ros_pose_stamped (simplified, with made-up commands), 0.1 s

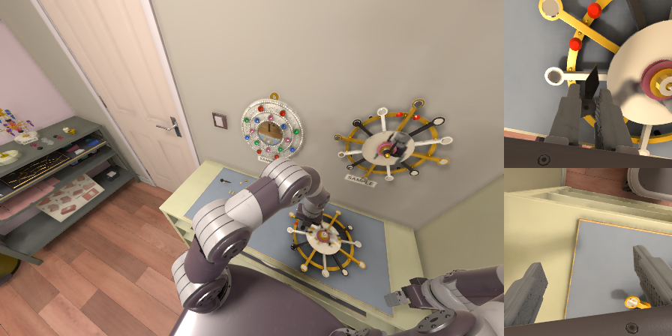R 293 -390 915, 0 0 -100, -34 94 0, 94. L 424 -31 907, 0 1 -100, 5 -100 -1, 19. Base. Camera 16 32 1609, 64 29 -71, 41 -91 0
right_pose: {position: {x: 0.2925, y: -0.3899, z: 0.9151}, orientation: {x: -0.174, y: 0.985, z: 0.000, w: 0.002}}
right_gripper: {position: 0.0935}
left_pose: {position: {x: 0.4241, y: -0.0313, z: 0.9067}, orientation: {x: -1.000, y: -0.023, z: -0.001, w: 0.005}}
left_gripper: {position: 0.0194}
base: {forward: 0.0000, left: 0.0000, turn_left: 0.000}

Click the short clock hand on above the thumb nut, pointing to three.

left_pose: {position: {x: 0.4285, y: -0.0933, z: 0.9117}, orientation: {x: -0.997, y: 0.082, z: -0.002, w: 0.001}}
left_gripper: {position: 0.0003}
base: {forward: 0.0000, left: -0.0001, turn_left: 0.000}
